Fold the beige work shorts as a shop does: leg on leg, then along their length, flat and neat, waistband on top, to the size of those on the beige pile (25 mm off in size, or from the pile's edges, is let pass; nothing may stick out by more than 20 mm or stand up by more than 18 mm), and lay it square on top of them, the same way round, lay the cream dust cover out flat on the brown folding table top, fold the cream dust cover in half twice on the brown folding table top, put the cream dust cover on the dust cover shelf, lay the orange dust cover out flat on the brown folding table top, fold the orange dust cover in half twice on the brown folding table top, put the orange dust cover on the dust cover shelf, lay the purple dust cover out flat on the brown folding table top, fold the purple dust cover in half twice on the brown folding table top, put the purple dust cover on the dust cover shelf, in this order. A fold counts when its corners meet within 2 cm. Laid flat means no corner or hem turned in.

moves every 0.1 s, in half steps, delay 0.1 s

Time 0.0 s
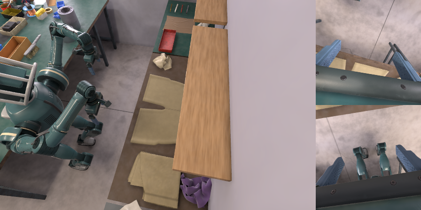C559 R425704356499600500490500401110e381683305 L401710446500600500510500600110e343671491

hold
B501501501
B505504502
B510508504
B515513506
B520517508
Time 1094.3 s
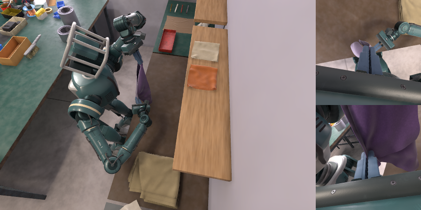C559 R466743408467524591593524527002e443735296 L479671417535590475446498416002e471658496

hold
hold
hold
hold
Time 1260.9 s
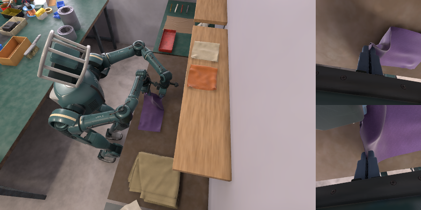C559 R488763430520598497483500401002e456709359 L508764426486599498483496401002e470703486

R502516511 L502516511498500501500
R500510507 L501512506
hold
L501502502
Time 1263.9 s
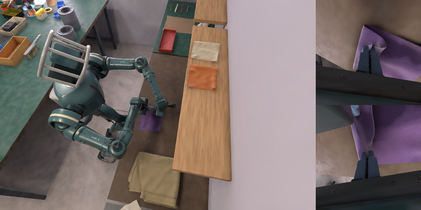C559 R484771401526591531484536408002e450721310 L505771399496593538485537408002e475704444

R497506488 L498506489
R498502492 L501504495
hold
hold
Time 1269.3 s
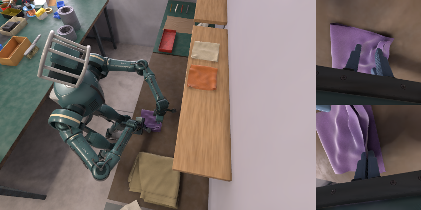C559 R479782373526590536484541410002e432726286 L504772381491600499484497401030e476709449

R499500498 L506490527491500501500
L504494519494500501500
L503496512496500500500
L501498506
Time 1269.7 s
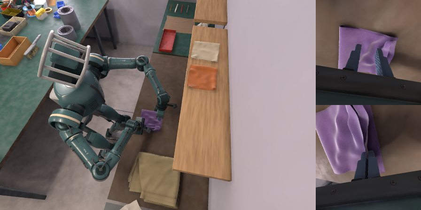C559 R479782373526590536484541410002e432726286 L505770386490599493484492402030e476709456

hold
hold
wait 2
R499500503
R501500506
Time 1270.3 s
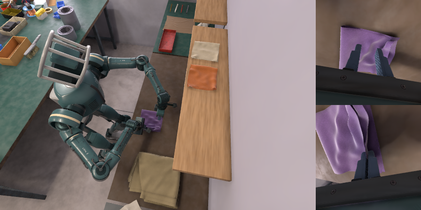C559 R479782373526590536484541410002e432726286 L505770386490599493484491402030e476709457

R501500509
R500504507
R500506504
R499506503
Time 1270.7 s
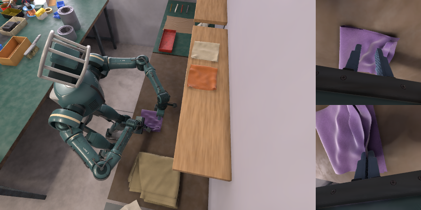C559 R479783375526590536484540410002e433726287 L505770386490599493484492402030e476709456

R498506501
hold
hold
hold
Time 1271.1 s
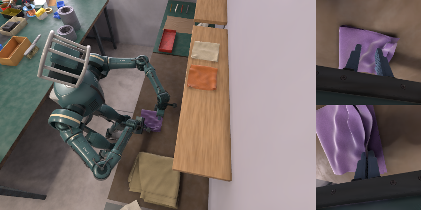C559 R479784375527590536484541410002e433727287 L505770386490599493484492402030e476709456

hold
hold
hold
hold
hold
R500502500
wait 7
R498502497
R499502494
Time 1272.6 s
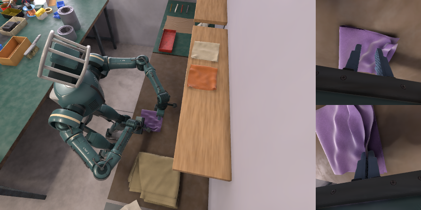C559 R479784374527590536484541410002e432727287 L505770386490599493484491402030e476709457

R498502492
R499502491
R499502491
hold
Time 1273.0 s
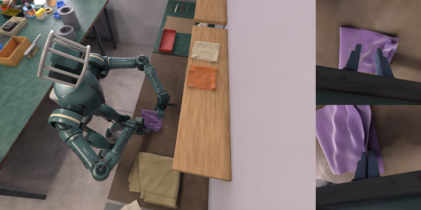C559 R479784373527589536485541410002e431727286 L505770386490599493484491402030e476709457

hold
hold
R500496496491500501500
R498494492483502503500
hold
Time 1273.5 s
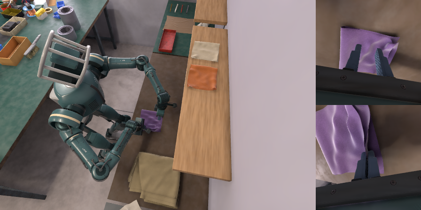C559 R478783372526591532484537408002e433725287 L505770386490599493484492402030e476709456

R501498497497500502500
hold
hold
R500500500
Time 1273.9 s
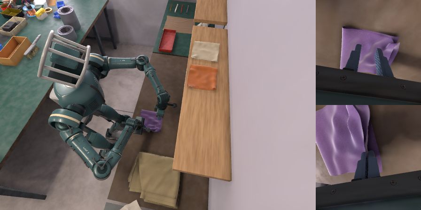C559 R478783372525592529483534407002e433725287 L505770386490599493484492402030e476709456

R500500500497500499540
R498498497494500501540
R496498493488500503540
R497496488481500504534
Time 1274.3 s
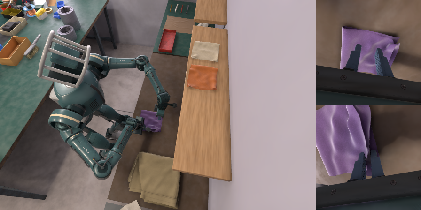C559 R478783371524594524483529406021e435724288 L505770386490599493484492402030e476709456

R496494486478498506500
R496492486478498506500
R497494488480500505500
R497496490484500505500
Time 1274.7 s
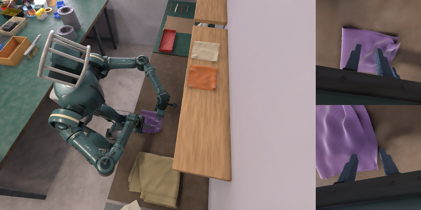C559 R477781368521597509483513402046e439721292 L505770386490599493484492402030e476709456

R497498495490500503500
hold
hold
R499496494498500501500
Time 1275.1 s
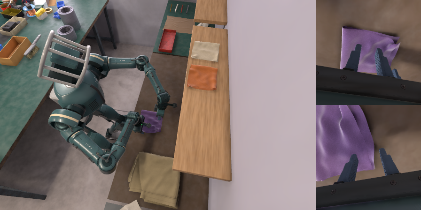C559 R477781367520598505483508402046e440720294 L505770386490599493484492402030e476709456

R497490488495500503500
R494480490494500506500
R492472498494500506500
R491470508494500506500
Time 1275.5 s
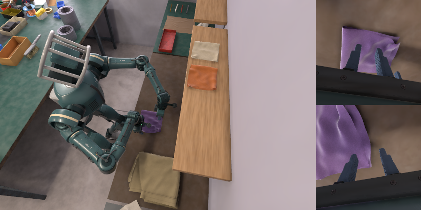C559 R476777365517599501483504402046e441717294 L505770386490599493484492402030e476709456

R490472515494500506500e516476516
R491474517
R492476514497500502500
R494482510
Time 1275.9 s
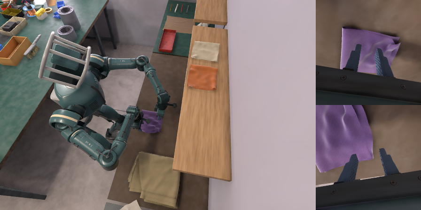C559 R474771368514599498483500402046e444713298 L505770386490599493484491402030e476710457

R496490509499500503500
R499496505
hold
R500500500
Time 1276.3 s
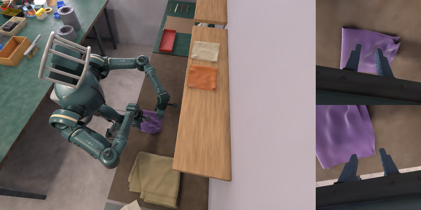C559 R473770370513599497483500402046e444712299 L505770386490599493484492402030e476710457

hold
R500500500500500500460 L500502500500500500470
R500502500502500499460 L497502495
R499502503504500500460 L496500489
R498504504507500500464 L493500481502500499500e501494478
R498506504510498501500 L493502476e499490475
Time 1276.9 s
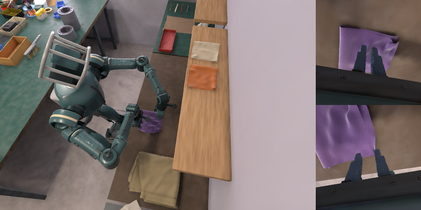C559 R473770370513599500483503402018e444712298 L504770384490599494484492402002e476710454

R498508504512498500500 L491504473503500501500e499498470
R496510505512500500500 L491506473504500500500
R498506504513500499500 L491504473
R496510505514500501500 L490508475503500498500
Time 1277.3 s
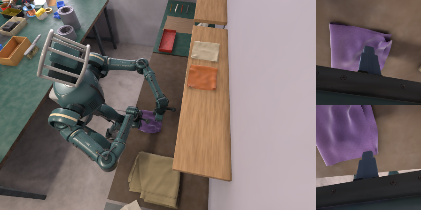C559 R472772371513599510483512402000e441714294 L502771378490599496483494402000e476710448

R498512504517500502500 L490508475504500500500
R497514506517498502500 L490510475504500500500
R498518504516498500500 L491514477
R497520502515500498500 L493518481503500498500
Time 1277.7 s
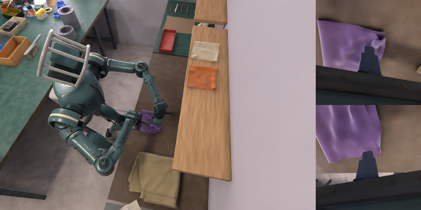C559 R472775372511597522484523404000e437719290 L500774372491600499484497401000e475711442

R497520499515500498500 L494520485
R497520499513500499500 L496518489503500501500
R497516499509500499500 L497514495503500501500
R499512498506500499500 L499510498
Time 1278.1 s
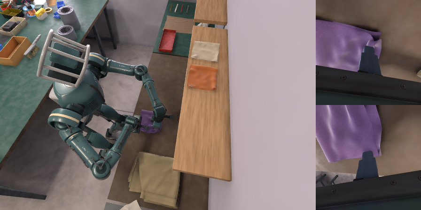C559 R471779372512594531484532407000e433723287 L499778370491600501484500401000e474713437

hold
R500502500
L500500500
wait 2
R499504498 L502504499
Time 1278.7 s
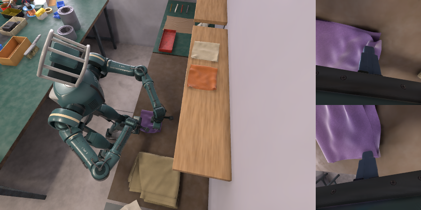C559 R471780372512594532484534407000e432723286 L499778370491600501483500401000e474713437

R498506497 L502508496
R498506497501500502500 L502512496
R500506496 L502510496502500499500
R499508494 L503510498
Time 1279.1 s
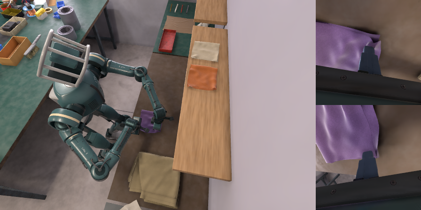C559 R471781371512594532484534407000e431724285 L500780369491600502483500401000e474715436

R499508494 L503510498
R499506494 L505510497
R498506492498500501500 L507508496
R498508492 L505508497
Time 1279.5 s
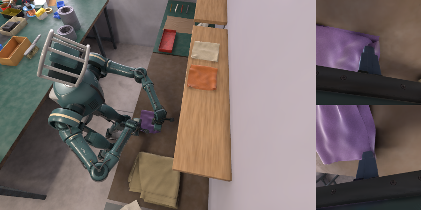C559 R470783369511594532484533407000e430724285 L501782369491600502484501401000e473716434

R498508492 L505508497
R498506489 L505506497
R497504490 L505506497
hold
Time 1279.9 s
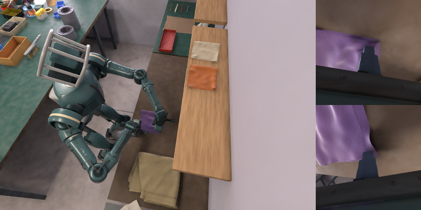C559 R470784367511594532484533407000e429725283 L502784368491600502484501401000e473717433

hold
hold
hold
R502502499502500499500
R502504499 L500502500499500498500
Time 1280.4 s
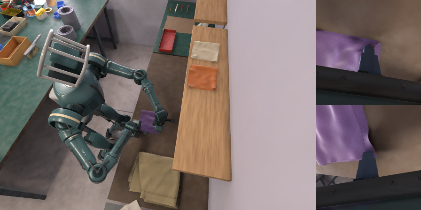C559 R470785367512594532484534407000e428725283 L502784368492600502484501401000e473717433

hold
R500502500
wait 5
L500502500
L500504500
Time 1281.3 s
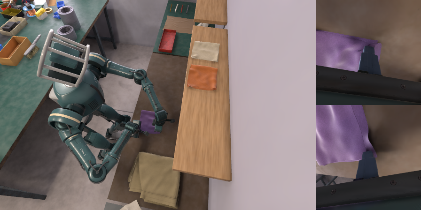C559 R470785367512594532484534407000e428725283 L502784368492600502484500401000e473717433

hold
hold
L500502500
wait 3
R499502503
R499502505 L501502502
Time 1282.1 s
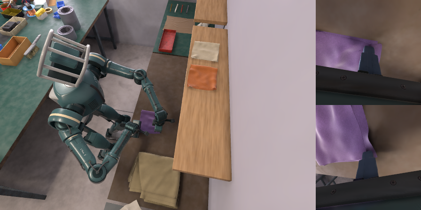C559 R470785367512594532484534407000e428725283 L502785368492600502484500401000e473717433

R499500505
R498500508 L502502503
R498500508
R500500507 L504504502
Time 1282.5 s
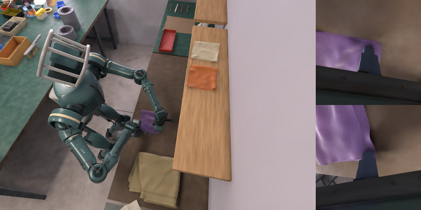C559 R470785369512594532484534407000e429726284 L503785368492600502483500401000e473718433

R500502507 L504502502
R500502507 L502502503
hold
R499502503
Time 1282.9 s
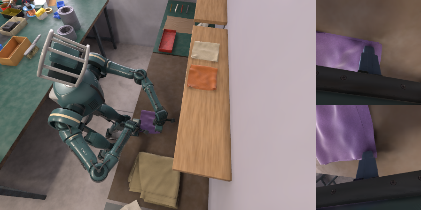C559 R469785370512594532484534407000e430726285 L503785369492600502483500401000e473718434

hold
hold
R501492502499500498500 L501494502
R499484503496500498500 L500484504501500502500
R503476510491502496500 L502476511
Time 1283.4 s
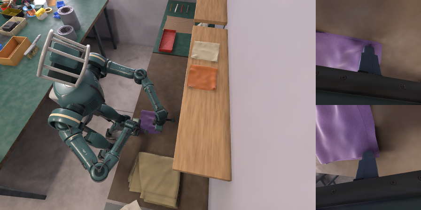C559 R469783370513594531484533407000e431725285 L503783369492600502484500401000e473717434

R504476519485502495500 L503474517
R504478528483502494500 L504480523
R505484532484502496500 L504486528
R507490535485502495500 L505490532
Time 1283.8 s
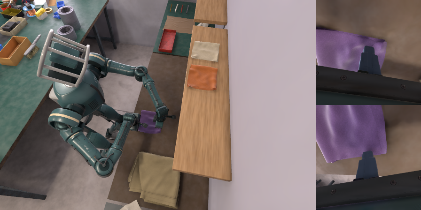C559 R470778376517597520484523404000e439722293 L504779374492600502483500401000e475715440

R506494538485502495500 L506494534
R506498538485502495500 L505500532
R505504536484502496500 L505504532
R505510536484500496500 L506506531
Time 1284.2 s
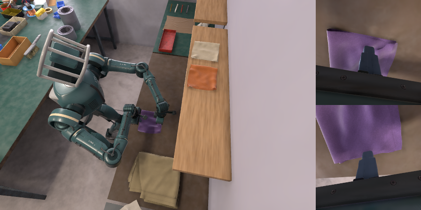C559 R471778384521597508483512402000e447721305 L505779381492600502483500401000e476714447

R505510536485500495500 L506508531
R506512534486500496500 L504510528
R505512529489500497500 L505510525
R503510521492500498500 L504510519
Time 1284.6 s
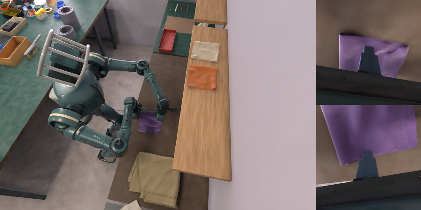C559 R472781391524597498483502401000e453721317 L506781387491600502483500401000e476715452

R501506513495500499500 L502506511
R500504507 L501504506
Re503494501
L500500500e499494503
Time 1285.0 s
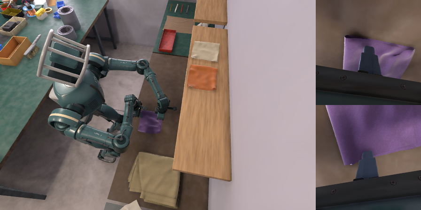C559 R472782393525597496483500401000e454721321 L506782389491600502483500401000e476716454

hold
hold
hold
hold
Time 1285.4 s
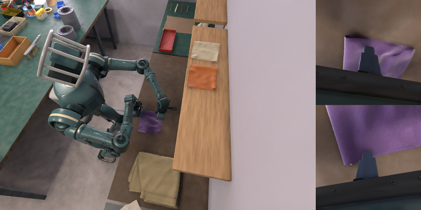C559 R472782393525597496483500401000e454720321 L506781389491600502483500401000e476715454

R499500498499500494500 L499502498
R497502499497500488500 L501504497
R497504499496500481500 L503508498
R497504499496500477500 L503510498
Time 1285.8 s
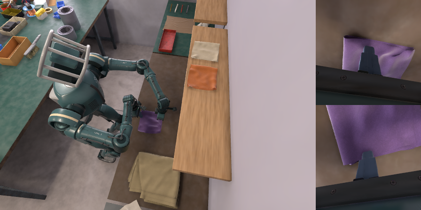C559 R472782393535594494483500401000e454720321 L506783389491600502483501401000e476716453

R499508498496500481500 L502512499
R500512500498500489500 L502512499
R500510500 L503508501
hold
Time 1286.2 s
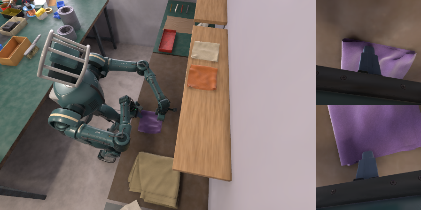C559 R472784393541591493483500401000e454721323 L507785389491600502483501401000e476717452

L500500500
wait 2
L500502500
R500502500
L500502500
R500502500 L500502500
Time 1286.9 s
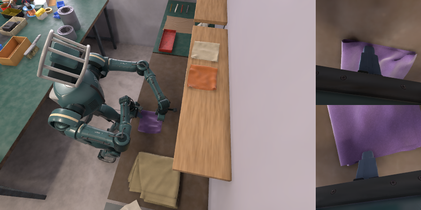C559 R472784393541591493483500401000e454721323 L507785389491600502483500401000e476717453

R502502499 L500504500
hold
hold
R500502500
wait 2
R501502502
R502502503 L501502502
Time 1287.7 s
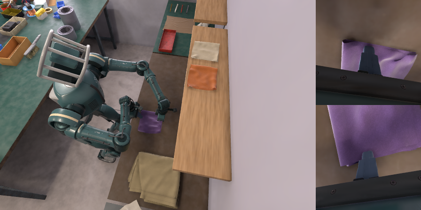C559 R472784393541591493483500401000e454721323 L507785389492600502483500401000e476717452

R501502506
R501502506 L500502504
R501502506
R500502507 L500502504
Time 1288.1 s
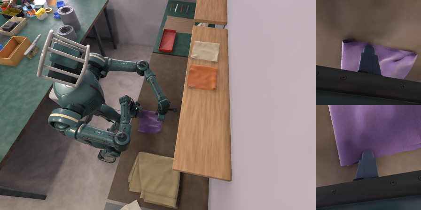C559 R472784394541591493483500401000e454721324 L507785389491600502483500401000e476717453

R501502509 L500502504
R502502508 L501502506
R502502508
R500502507 L502502503
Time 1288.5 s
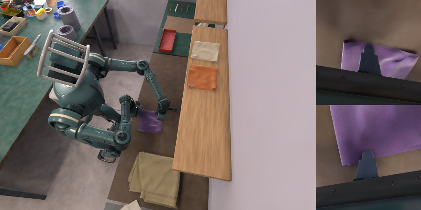C559 R472784395541591493483500401000e455722325 L507785390492600502483500401000e476717454

R501502506
hold
L501502502
hold
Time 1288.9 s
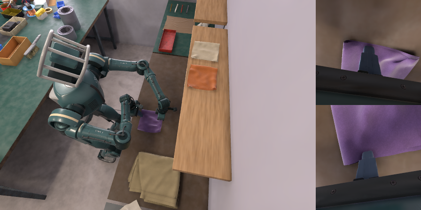C559 R472784396541591493483500401000e455722326 L507785390491600502483500401000e476717454

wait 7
R500492500
R500484500500502500500
R500482500
R501484502
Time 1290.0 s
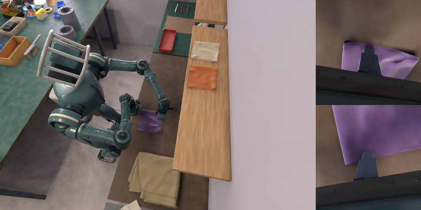C559 R472781396541591493482500402000e455721326 L507785390491600502483500401000e476717454

hold
R500498500
hold
hold
R499498494500500500540
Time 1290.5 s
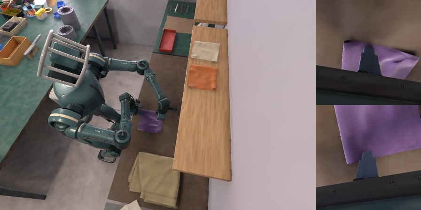C559 R472781396541591493482500402000e455720326 L507785390491600502483500401000e476717454

R497494488
R496492481501500497500
R495494475
R495496471500498496500
